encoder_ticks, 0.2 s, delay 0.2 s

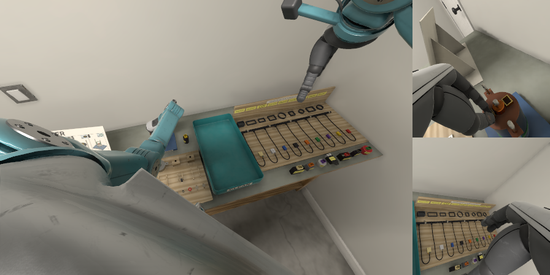R joints 90 5 -63 95 51 -112 73, 458 22 577, 0 0 -100, 100 0 0, 96, tips 15 -12 123, 21 106 124, 4 106 125. L joints 21 12 18 62 -35 -90 117, 378 537 138, 16 16 -97, 69 -72 -1, 0, tips 16 -37 124, 16 -59 125, 7 -45 62. Torso joints 592. Base. Camera 75 41 782, 51 33 -79, 55 -84 0
3069,2102,1336,3123,2632,779,2876,96,15,-12,123,21,106,124,4,106,125,2292,2190,2257,2758,1654,1020,3382,0,16,-37,124,16,-59,125,7,-45,62,592,0,0,2048

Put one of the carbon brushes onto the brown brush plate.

3069,2102,1336,3123,2632,779,2876,96,15,-12,123,21,106,124,4,106,125,2292,2190,2257,2758,1654,1020,3382,5,16,-34,124,16,-63,125,7,-45,62,592,0,0,2048
